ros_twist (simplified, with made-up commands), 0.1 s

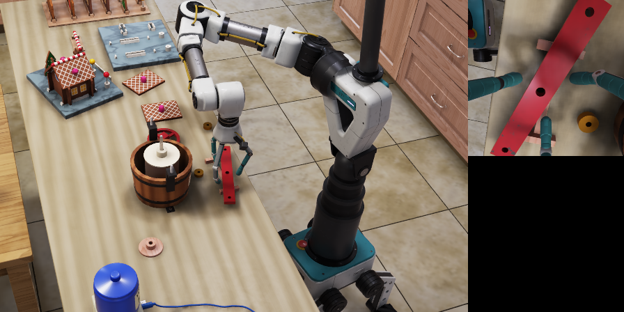R 418 -107 27, 0 0 -100, 90 -44 0, 68, tips 0 -41 200, 35 20 199, -35 20 199. Base. Camera 1202 1118 1435, -41 -61 -68, -86 50 6

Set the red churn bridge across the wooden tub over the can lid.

twist: {linear: {x: 0.000, y: 0.000, z: 0.000}, angular: {x: 0.00, y: 0.00, z: 0.00}}
gripper: {position: 0.068}
thumb: {thumb_x: 0.000, thumb_y: 0.000, thumb_z: 0.000}
index: {index_x: 0.000, index_y: 0.000, index_z: 0.000}
middle: {middle_x: 0.000, middle_y: 0.000, middle_z: 0.000}
cmd_vel: {linear: {x: 0.000, y: 0.000}, angular: {z: 0.00}}
